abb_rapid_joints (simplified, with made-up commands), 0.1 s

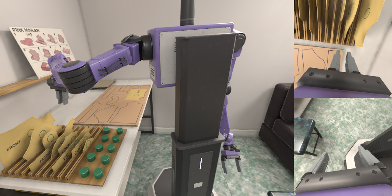R joints 17 6 -6 34 43 -33 -33, -79 -293 466, -65 14 -75, -1 98 19, 94. L joints 104 141 80 117 -76 -109 -7, 160 650 986, -2 19 -98, 31 93 18, 20. Torso joints 816. Base. Camera -606 299 1286, 90 -13 -41, -17 -98 -7
T_ROB_R: MoveAbsJ [17.0,5.6,-5.7,34.2,43.3,-32.8,-32.9], v10, fine, tool0;
T_ROB_R: g_MoveTo 94.0;
T_ROB_L: MoveAbsJ [103.6,141.4,79.6,117.2,-75.7,-109.0,-6.6], v10, fine, tool0;
T_ROB_L: g_MoveTo 20.3;
Set_torso [816.0];
Set_base [0.0,0.0,0.0];

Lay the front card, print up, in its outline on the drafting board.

T_ROB_R: MoveAbsJ [17.0,5.6,-5.7,34.1,43.3,-32.8,-32.8], v10, fine, tool0;
T_ROB_L: MoveAbsJ [105.2,141.9,84.1,103.0,-69.8,-112.7,-20.4], v600, fine, tool0;
Set_base [-0.1,0.0,0.0];
